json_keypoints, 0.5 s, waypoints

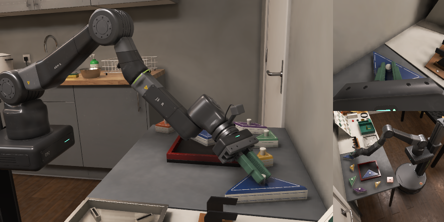R 857 -235 54, 62 -53 -57, -65 -76 0, 17. Base. Camera 770 -895 387, -20 95 -25, 98 19 -5
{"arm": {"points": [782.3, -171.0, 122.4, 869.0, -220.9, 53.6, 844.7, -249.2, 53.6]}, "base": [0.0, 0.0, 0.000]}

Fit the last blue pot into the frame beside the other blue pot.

{"arm": {"points": [773.6, -160.4, 159.2, 858.3, -210.7, 90.0, 846.4, -226.8, 90.0]}, "base": [-0.1, 0.0, 0.000]}
